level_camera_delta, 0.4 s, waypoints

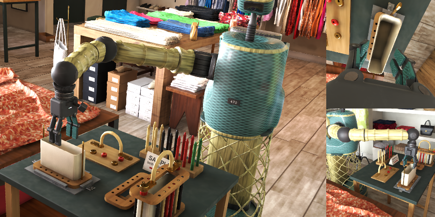R -285 645 1307, 1 100 -1, -56 0 -83, 67. Base. Camera 801, 4 36 93, 99 -10 0

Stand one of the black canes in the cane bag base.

R562468527501526500449
